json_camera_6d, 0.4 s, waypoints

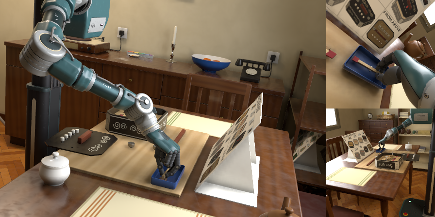R 6 200 1169, -11 98 16, 96 14 -24, 3, tips 15 38 124, 24 56 125, 7 56 124, -10 43 56, -22 42 51. Base. Camera 1321, 13 -95 -28
{"arm": {"position": [0.006, 0.200, 1.169], "rotation": [0.260, -0.130, 0.957, 0.960, 0.144, -0.241], "gripper": 0.003, "thumb": [0.015, 0.038, 0.124], "index": [0.024, 0.056, 0.125], "middle": [0.007, 0.056, 0.124], "ring": [-0.010, 0.043, 0.056], "little": [-0.022, 0.042, 0.051]}, "base": [0.000, 0.000, 0.000]}

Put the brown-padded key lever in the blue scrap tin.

{"arm": {"position": [0.005, 0.207, 1.169], "rotation": [0.261, -0.130, 0.957, 0.960, 0.144, -0.242], "gripper": 0.007, "thumb": [0.015, 0.036, 0.124], "index": [0.024, 0.058, 0.125], "middle": [0.007, 0.058, 0.125], "ring": [-0.010, 0.043, 0.055], "little": [-0.021, 0.041, 0.051]}, "base": [0.000, 0.000, 0.000]}
